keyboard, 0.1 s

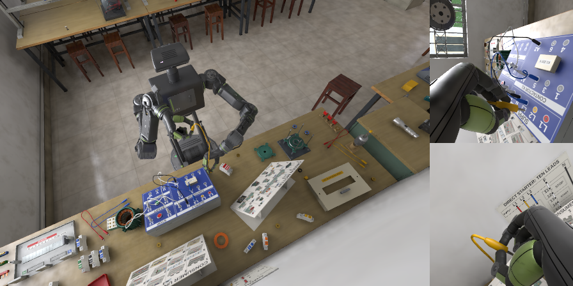R -103 615 419, 96 24 -15, -15 0 -99, 0, tips 17 36 106, 19 56 107, 6 45 63, -10 43 56, -22 42 50. L -64 966 409, -14 74 -66, 98 3 -17, 0, tips 13 -40 123, 21 -59 127, 4 -52 124, -13 -49 122, -28 -51 109. Base. Camera 2018, -4 86 51, 100 4 0

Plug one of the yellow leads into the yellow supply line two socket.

L> x1 thumb -1 4 2 index 0 -2 1
